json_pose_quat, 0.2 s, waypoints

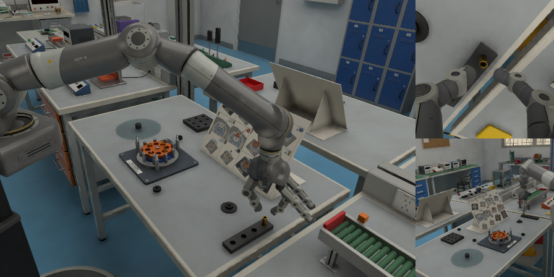R 362 -661 86, 1 -5 -100, 17 -98 5, 25, tips 0 -25 176, 30 124 157, 0 23 178, -30 125 157. Base. Camera -371 -853 722, 77 41 -48, 48 -88 2
{"arm": {"position": [0.362, -0.661, 0.086], "rotation": [0.026, 0.996, 0.084, 0.001], "gripper": 0.025, "thumb": [0.000, -0.025, 0.176], "index": [0.030, 0.124, 0.157], "middle": [0.000, 0.023, 0.178], "ring": [-0.030, 0.125, 0.157]}, "base": [0.000, 0.000, 0.000]}

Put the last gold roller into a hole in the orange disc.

{"arm": {"position": [0.365, -0.662, 0.080], "rotation": [0.026, 0.996, 0.084, 0.002], "gripper": 0.024}, "base": [0.000, 0.000, -0.001]}
